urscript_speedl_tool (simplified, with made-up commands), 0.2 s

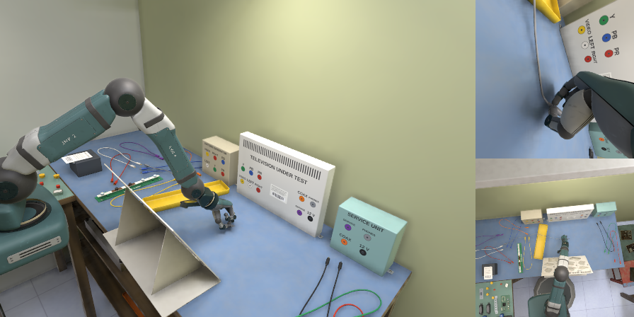R 6 712 900, 35 91 -24, 57 0 82, 0, tips 17 36 106, 19 56 108, 7 44 65. Base. Camera 720, 2 43 90, 100 -5 0

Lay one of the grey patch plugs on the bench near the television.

speedl(in_tool([-0.013, -0.013, 0.037, 0.02, 0.00, 0.04]), a=5)
rq_move(255)
set_thumb([0.000, 0.000, 0.000])
set_index([0.000, 0.000, 0.000])
set_middle([0.000, 0.000, 0.000])
set_base([0.000, 0.000, 0.00])
